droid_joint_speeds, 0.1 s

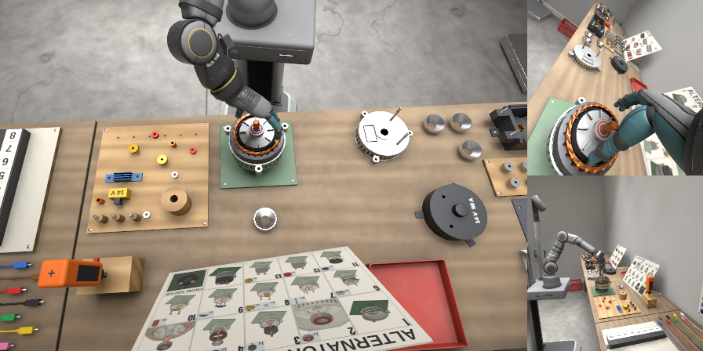R joints -19 21 -29 105 -126 -62 75, 473 60 150, -3 0 -100, 37 93 -1, 81, tips 13 -9 104, 18 85 105, 3 88 105. Torso joints 571. Base. Camera 784 94 674, -35 -2 -94, -9 100 1

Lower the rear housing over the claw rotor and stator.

[-0.49, -0.11, 0.03, -0.18, -0.32, 0.11, 1.21, 0.19, 0.000, 0.000, 0.000, -0.001, 0.011, 0.001, 0.000, -0.023, 0.000, 0.000, 0.000, 0.000, 0.00]
